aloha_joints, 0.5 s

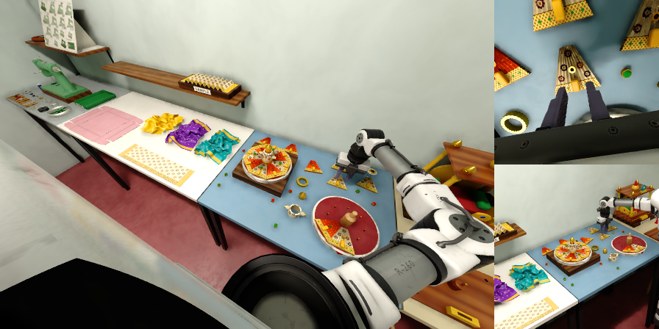R joints 49 89 -98 74 92 -82 -157, 842 -130 853, 0 0 -100, 3 -100 0, 29. Torso joints 655. Base. Camera 240 37 1445, 59 31 -74, 47 -88 0
[0.853, 1.557, -1.712, 1.285, 1.599, -1.430, -2.738, 0.26, 0.655, 0.000, 0.000, 0.000]

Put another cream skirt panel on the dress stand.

[0.865, 1.519, -1.728, 1.306, 1.563, -1.396, -2.714, 0.26, 0.655, 0.000, 0.000, 0.000]
